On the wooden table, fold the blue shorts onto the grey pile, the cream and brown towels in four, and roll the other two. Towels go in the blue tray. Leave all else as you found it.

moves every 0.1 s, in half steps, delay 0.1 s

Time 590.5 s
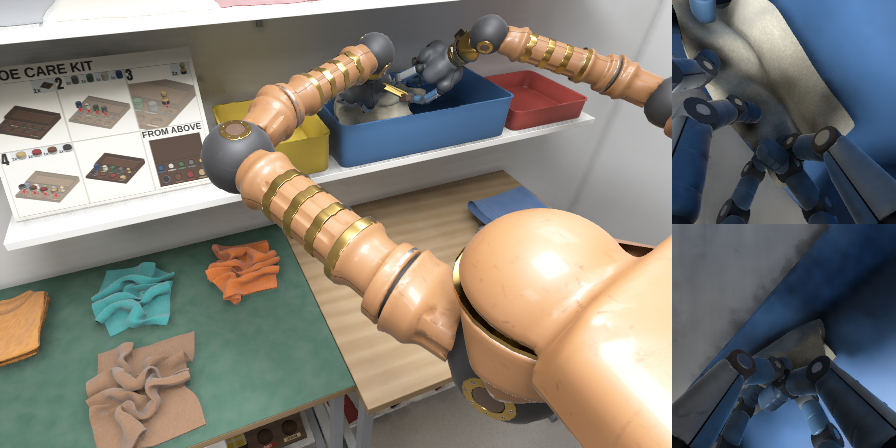C539 R553619546452567557523572435004t500499672i480500642m494523680r452500679e682595467 L515620530492566575537572441006t500500672i548500679m504475679r520500642e467584388

R501518496486500494500 L503516494486500494500
R501520496483500494500 L503518494483500494500
R500520494482500493500 L500520494480500494500
R501522496482500493500 L503522494482500493500
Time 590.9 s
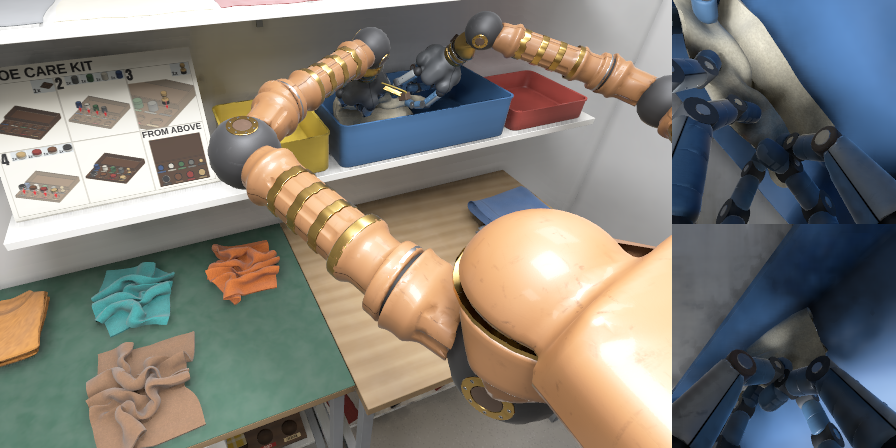C539 R553624545455575549525563427004t500500672i480500642m494523681r452500679e678595468 L516625529495574567540563433006t500501673i548500679m504475679r520500642e469584390

R501522496482500493500 L503522494482500493500
R502520493485500493500 L502518493483500494500
R502516493487502496500 L502514493487500496500
R503514492487502496500 L500514492487498496500
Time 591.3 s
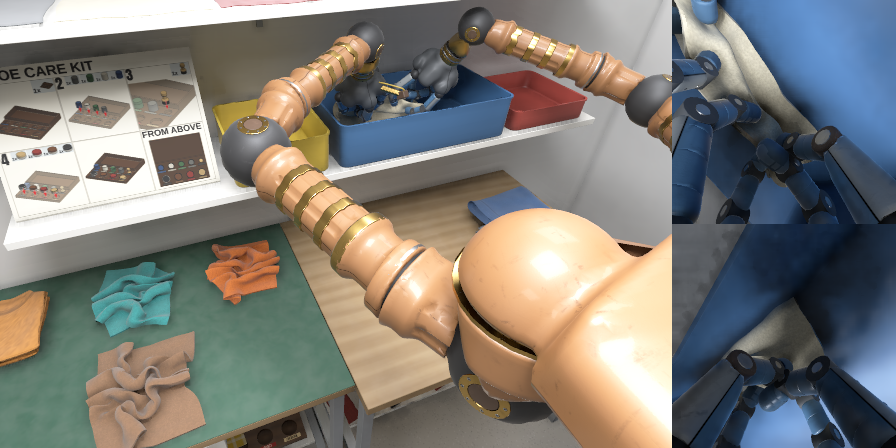C539 R554630544459583538529551419003t500500672i480500642m495523681r452501679e672595468 L516631528499583556542551425007t500501673i548500679m504475679r520500642e473585394

R504512493489500494500e473498501 L502512493487498496500
R503508497493500496500m505485492e479496501 L503508494492500497500e517500514
Le511500511
hold
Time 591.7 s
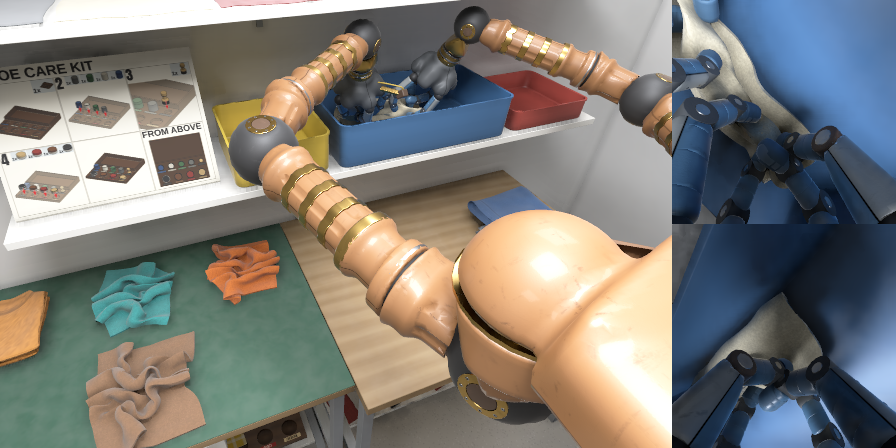C539 R554633543462587532530544415004t500501671i480500642m495524681r452501679e669594468 L517634527502587549544544422007t500502673i548500679m504475678r520500642e475585396

hold
R500490500507500502500 L499492499506500503500
R499482501511500503500 L497484503510500504500
R499478501513500504500 L497480503513498504500
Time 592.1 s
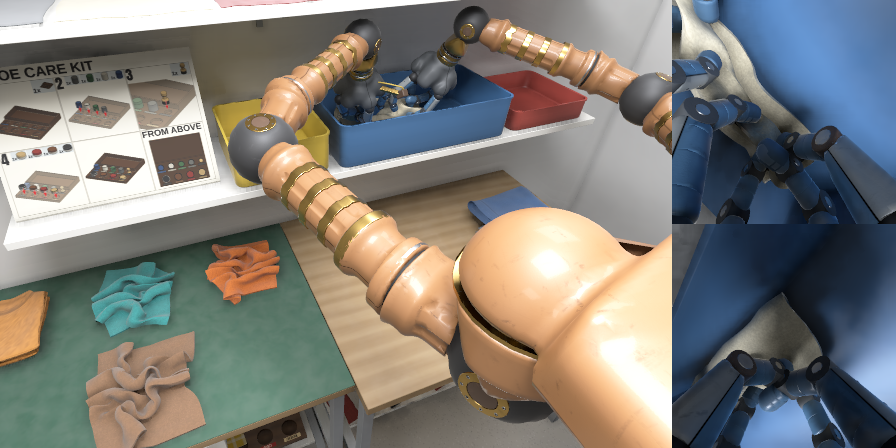C539 R554632544462586533530545416004t500501671i480500642m495524681r452501679e670594468 L517633527501586551543545422007t500502673i548500679m504475678r520500642e475585396

R500476500514500506500 L499478501513500504500
R501474499515500507500 L500476500517500506500
R500474497520500509500 L501474499521500507500e486498486
R500474497523500509500m505485493 L500474497521500507500e485494481
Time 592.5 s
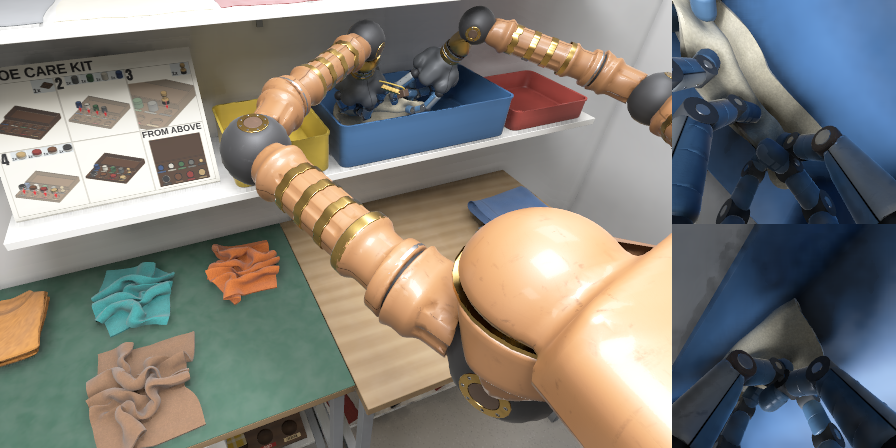C539 R554627544458581542528555421003t500501671i480500642m495524681r452501679e674594468 L516628529497580559542555428006t500501673i548500679m504475679r520500642e472584393

R501472496521500507500 L500474497521500507500
R503470494521500507500e520498497 L503472494521500507500
R502468493520500509500 L503470492520500506500
R503466492518500507500 L502468490520500506500
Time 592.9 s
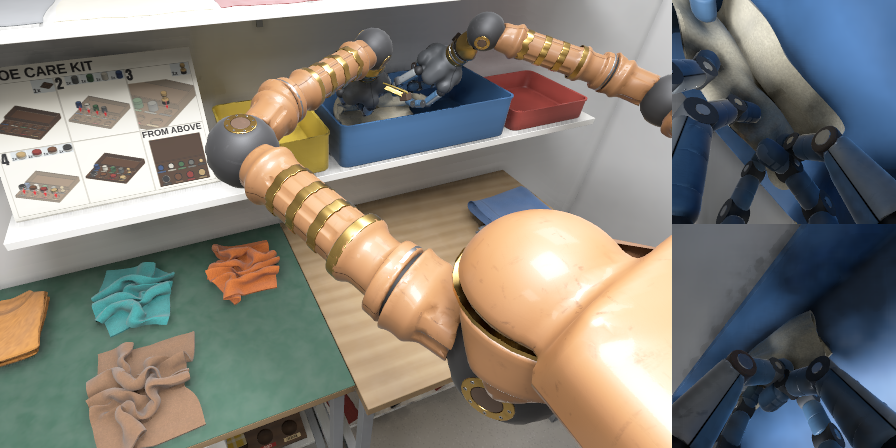C539 R554621545454570555524569432003t500501671i480500642m495524681r452501679e681594467 L516622529493570571538568438006t500500672i548500679m504475679r520500642e468582389

R503468492518500507500 L503468492520500506500
R503468489517500506500 L503468492517500506500
R504468487516500504500 L504468487514500506500e493494490
R506466486514500506500 L506468486514500506500
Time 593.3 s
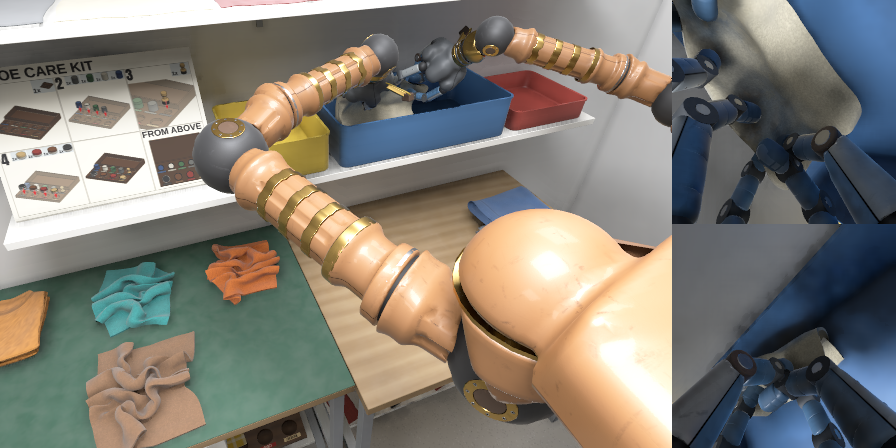C539 R554614543451560563520579441003t500501671i480500642m495524681r452501679e686594466 L516615528490559580535578448006t500500672i548500679m503475679r520500642e465582385

R504466484513500504500 L506468486513500504500
R504466484513500504500 L506468486513500504500
R504468484511498506500 L504470484513500504500
R507478479 L507478479
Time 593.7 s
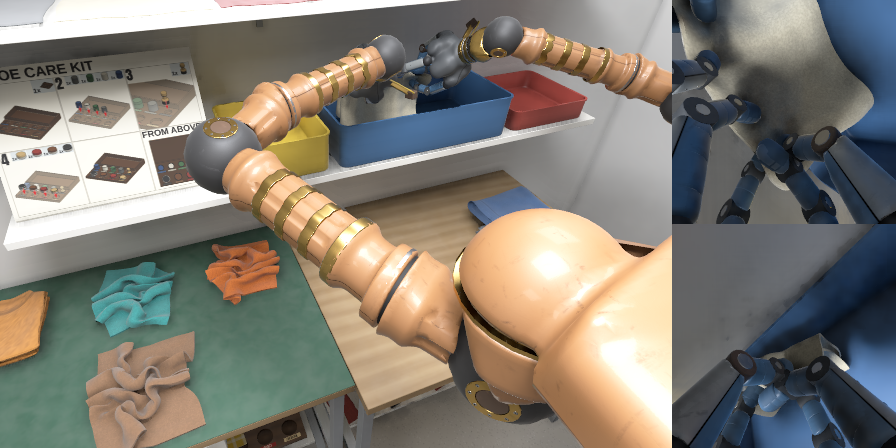C539 R555606541449551569517585450003t500501671i480500642m495524681r452501679e689593465 L517608526488550586531584456006t500500672i548500679m503475679r520500642e463580382

R510488473 L509486472500500500500e497492494
R510490470499500499500 L510488470e497486491
R510490470 L512490469499500499500
R512490469497500500500 L510490470496500499500
